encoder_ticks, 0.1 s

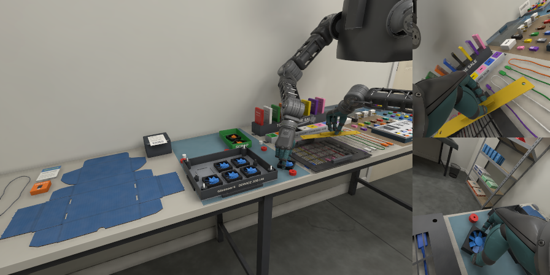R joints 49 -5 -88 62 31 -43 33, 470 211 818, 0 0 -100, 66 75 0, 35, tips 15 12 125, 16 82 126, 7 43 71, -10 40 63. L joints -20 45 -42 136 39 -58 -41, 159 63 865, 0 -3 -100, 1 100 -3, 7, tips 14 -35 124, 23 -57 125, 6 -58 125, -10 -43 56. Torso joints 451. Base. Camera 873 990 1292, -10 -92 -38, -99 13 -6
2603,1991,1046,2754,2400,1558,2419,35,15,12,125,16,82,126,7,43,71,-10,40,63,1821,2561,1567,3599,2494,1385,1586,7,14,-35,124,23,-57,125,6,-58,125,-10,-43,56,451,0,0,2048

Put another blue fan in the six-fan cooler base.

2602,1991,1046,2754,2400,1558,2419,21,16,29,122,17,65,124,7,43,69,-10,40,61,1821,2561,1567,3599,2494,1384,1586,0,16,-49,120,22,-48,122,5,-52,122,-10,-43,56,451,0,0,2048
